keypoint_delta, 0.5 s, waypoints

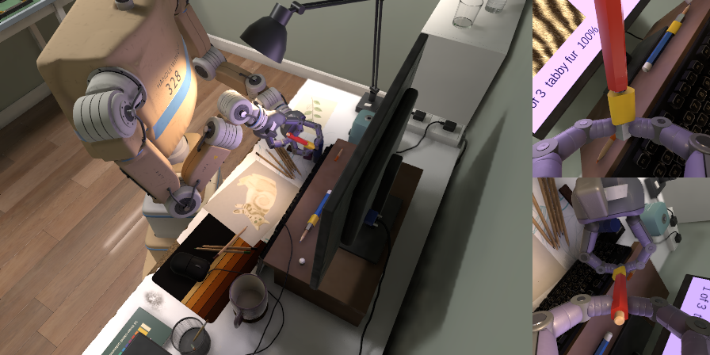R 58 771 730, 64 72 25, 71 -69 16, 9, tips 0 -14 129, 0 11 130. L 126 843 750, 59 13 -79, -61 72 -33, 9, tips 0 14 130, 0 -11 131. Base. Camera 1020, -2 79 61, 100 3 0

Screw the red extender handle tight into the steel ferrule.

R500501500509484520491514479t500512493i500481488 L500500500505493503495506497t500479485i500534465 B500500500
